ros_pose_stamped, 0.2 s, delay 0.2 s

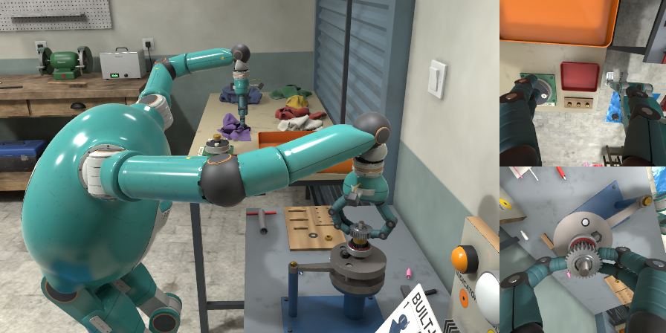R 621 -322 223, -1 2 -100, -86 50 2, 37, tips 0 -27 129, 12 26 130, -12 27 131. L 362 499 252, 1 0 -100, 0 -100 0, 126, tips 0 75 145, 12 -74 147, -12 -74 147. Base. Camera 392 -1140 726, -1 92 -38, 100 0 -2
right_pose: {position: {x: 0.6214, y: -0.3220, z: 0.2227}, orientation: {x: -0.498, y: 0.867, z: 0.011, w: 0.000}}
right_gripper: {position: 0.0368}
right_thumb: {thumb_x: 0.0000, thumb_y: -0.0274, thumb_z: 0.1294}
right_index: {index_x: 0.0115, index_y: 0.0262, index_z: 0.1302}
right_middle: {middle_x: -0.0115, middle_y: 0.0268, middle_z: 0.1305}
left_pose: {position: {x: 0.3621, y: 0.4989, z: 0.2524}, orientation: {x: 1.000, y: 0.001, z: 0.004, w: 0.002}}
left_gripper: {position: 0.1261}
left_thumb: {thumb_x: 0.0000, thumb_y: 0.0751, thumb_z: 0.1454}
left_index: {index_x: 0.0115, index_y: -0.0741, index_z: 0.1465}
left_middle: {middle_x: -0.0115, middle_y: -0.0741, middle_z: 0.1465}
base: {forward: 0.0000, left: 0.0000, turn_left: 0.000}

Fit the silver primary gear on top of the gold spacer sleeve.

right_pose: {position: {x: 0.6210, y: -0.3219, z: 0.2224}, orientation: {x: -0.498, y: 0.867, z: 0.011, w: 0.000}}
right_gripper: {position: 0.0391}
right_thumb: {thumb_x: 0.0000, thumb_y: -0.0297, thumb_z: 0.1294}
right_index: {index_x: 0.0115, index_y: 0.0278, index_z: 0.1302}
right_middle: {middle_x: -0.0115, middle_y: 0.0288, middle_z: 0.1306}
left_pose: {position: {x: 0.3621, y: 0.4989, z: 0.2522}, orientation: {x: 1.000, y: 0.001, z: 0.004, w: 0.002}}
base: {forward: 0.0000, left: 0.0002, turn_left: 0.000}
